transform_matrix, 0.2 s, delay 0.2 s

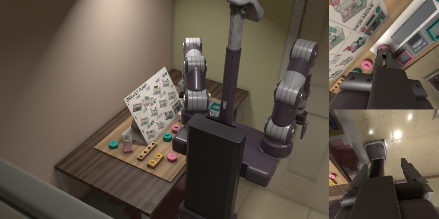R 289 -198 1140, 0 0 -100, 0 -100 0, 94. L 440 432 983, 13 8 -99, 54 -84 0, 12. Base. Camera -1184 -408 2250, 69 42 -58, 52 -85 0
right matrix: 1.000 0.000 -0.002 0.289 0.000 -1.000 0.000 -0.198 -0.002 0.000 -1.000 1.140; gripper: 0.094
left matrix: 0.830 0.544 0.125 0.440 0.537 -0.839 0.083 0.432 0.150 -0.002 -0.989 0.983; gripper: 0.012
base: 0.000 0.000 0.000

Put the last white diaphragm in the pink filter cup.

right matrix: 1.000 0.000 -0.001 0.289 0.000 -1.000 0.000 -0.198 -0.001 0.000 -1.000 1.140
left matrix: 0.830 0.543 0.125 0.440 0.536 -0.840 0.084 0.432 0.151 -0.002 -0.989 0.973; gripper: 0.009
